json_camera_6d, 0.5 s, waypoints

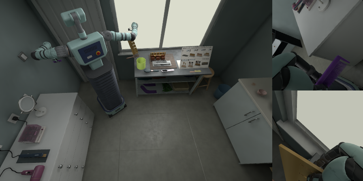R -53 -752 1687, -9 93 37, -5 -37 93, 0, tips 13 33 105, 18 45 106, 4 46 106. L -1020 -383 1481, 19 38 91, -26 -87 42, 0, tips 13 -31 104, 18 -42 105, 3 -42 105. Base. Camera 1996, -4 -57 -82
{"right": {"position": [-0.053, -0.752, 1.687], "rotation": [-0.995, -0.066, -0.079, -0.049, -0.373, 0.927], "gripper": 0.000, "thumb": [0.013, 0.033, 0.105], "index": [0.018, 0.045, 0.106], "middle": [0.004, 0.046, 0.106]}, "left": {"position": [-1.020, -0.383, 1.481], "rotation": [-0.948, 0.311, 0.068, -0.255, -0.871, 0.419], "gripper": 0.000, "thumb": [0.013, -0.031, 0.104], "index": [0.018, -0.042, 0.105], "middle": [0.003, -0.042, 0.105]}, "base": [0.000, 0.000, 0.000]}

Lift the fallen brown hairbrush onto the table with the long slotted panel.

{"right": {"position": [0.000, -0.756, 1.695], "rotation": [-0.995, -0.065, -0.071, -0.042, -0.374, 0.927], "gripper": 0.000, "thumb": [0.016, 0.055, 0.095], "index": [0.017, 0.033, 0.101], "middle": [0.004, 0.040, 0.103]}, "left": {"position": [-1.020, -0.383, 1.481], "rotation": [-0.948, 0.311, 0.069, -0.256, -0.871, 0.419], "gripper": 0.000, "thumb": [0.015, -0.044, 0.099], "index": [0.017, -0.036, 0.104], "middle": [0.004, -0.039, 0.103]}, "base": [0.000, 0.000, 0.000]}
